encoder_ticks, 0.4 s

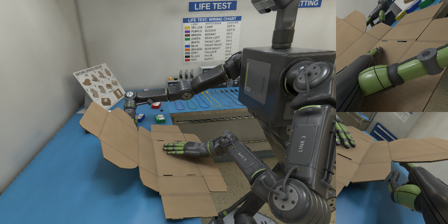R joints 60 17 -29 32 97 -86 -91, 600 -140 921, 2 45 -89, 6 89 45, 0, tips 38 83 86, 26 141 100, 6 38 67, -10 34 64, -20 35 61. L joints 37 39 -88 126 -17 -59 74, 366 6 854, 32 -22 -92, -79 47 -39, 96, tips 122 -1 31, 27 -145 95, 6 -158 97, -22 -150 91, -39 -125 83. Torso joints 463. Base. Camera 489 685 1365, -7 -92 -38, -99 9 -4
2726,2247,1721,2408,3152,1065,1011,0,38,83,86,26,141,100,6,38,67,-10,34,64,-20,35,61,2470,2491,1051,3481,1856,1373,2885,96,122,-1,31,27,-145,95,6,-158,97,-22,-150,91,-39,-125,83,463,0,0,2048

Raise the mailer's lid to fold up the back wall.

2741,2290,1640,2574,3153,957,1079,0,38,83,86,29,147,92,6,38,67,-9,34,64,-19,34,61,2469,2486,1052,3462,1876,1373,2888,96,122,0,31,28,-140,100,-5,-146,108,-18,-148,94,-43,-127,79,463,0,0,2048
